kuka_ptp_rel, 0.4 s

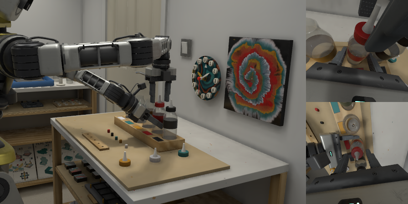R joints 95 26 -92 64 -86 92 138, 563 -171 178, 0 0 -100, 98 -17 0, 53. L joints 77 -6 -102 71 23 -54 83, 558 -170 84, 75 -33 -57, -40 -92 1, 61. Torso joints 436. Base. Camera -306 -1143 448, 64 74 -21, 76 -65 3

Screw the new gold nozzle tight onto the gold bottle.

R: PTP_REL {A1 3.65, A2 6.12, A3 2.29, A4 9.49, A5 1.82, A6 4.47, A7 -17.75}
L: PTP_REL {A1 2.69, A2 4.08, A3 0.55, A4 11.92, A5 0.27, A6 -7.06, A7 2.65}
